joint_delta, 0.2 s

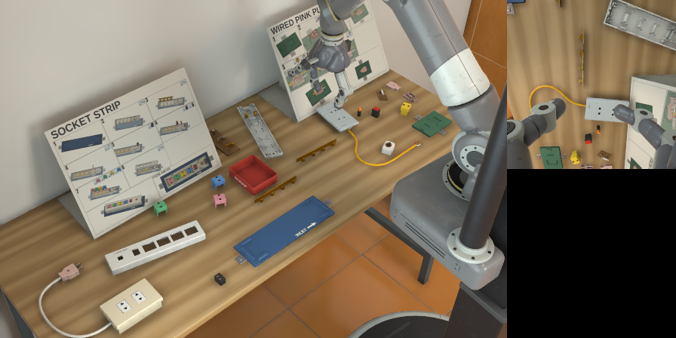R joints -19 36 -30 103 9 56 -37, 602 -41 175, -1 0 -100, 100 0 -1, 65, tips 0 -48 174, 30 125 157, 0 40 169, -30 125 157. Torso joints 810. Base. Camera -527 1008 1318, 60 -42 -68, -58 -82 0

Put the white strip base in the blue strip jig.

R466530475481533501627492t500503496i500500499m500501500r500500499
